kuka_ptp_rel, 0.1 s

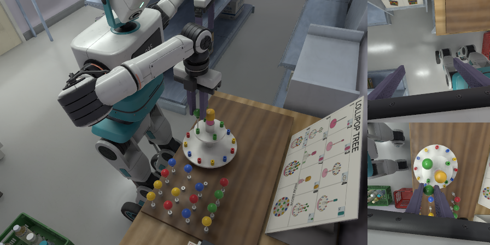R joints 128 38 -103 107 -58 92 -13, 388 -146 239, 0 1 -100, 98 -19 0, 27. L joints 138 76 -93 132 129 -113 64, 250 299 259, 0 0 -100, 0 -100 0, 128. Torso joints 356. Base. Camera 612 -690 823, -31 61 -73, 92 40 -6

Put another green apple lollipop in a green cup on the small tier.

R: GRIP(20.6)
